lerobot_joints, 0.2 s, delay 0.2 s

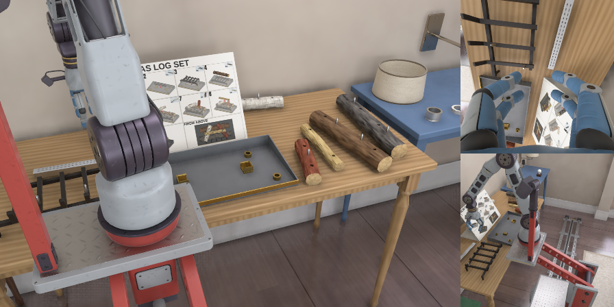R joints -12 15 129 0 37 2, 669 82 208, -1 0 -100, 98 17 -1, 48, tips 18 -32 147, 18 32 146, -18 32 146, -18 -32 146. Torso joints 417. Base. Camera -415 19 750, 79 -25 -56, -32 -95 -2
{"j1.pos": -11.9, "j2.pos": 14.5, "j3.pos": 128.8, "j4.pos": -0.2, "j5.pos": 37.5, "j6.pos": 2.0, "grip.pos": 38, "thumb_x.pos": 18.4, "thumb_y.pos": -32.4, "thumb_z.pos": 146.8, "index_x.pos": 18.4, "index_y.pos": 31.9, "index_z.pos": 146.3, "middle_x.pos": -18.4, "middle_y.pos": 31.9, "middle_z.pos": 146.3, "ring_x.pos": -18.4, "ring_y.pos": -31.9, "ring_z.pos": 146.3, "t1.pos": 417.1, "forward.pos": 0.0, "left.pos": 0.0, "turn_left.pos": 0.0}

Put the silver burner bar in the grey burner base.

{"j1.pos": -18.8, "j2.pos": 26.9, "j3.pos": 121.5, "j4.pos": 0.2, "j5.pos": 32.1, "j6.pos": 18.5, "grip.pos": 39, "thumb_x.pos": 18.4, "thumb_y.pos": -33.0, "thumb_z.pos": 147.0, "index_x.pos": 18.4, "index_y.pos": 31.7, "index_z.pos": 146.5, "middle_x.pos": -18.4, "middle_y.pos": 31.7, "middle_z.pos": 146.5, "ring_x.pos": -18.4, "ring_y.pos": -31.7, "ring_z.pos": 146.5, "t1.pos": 417.1, "forward.pos": 0.0, "left.pos": -0.2, "turn_left.pos": 0.0}
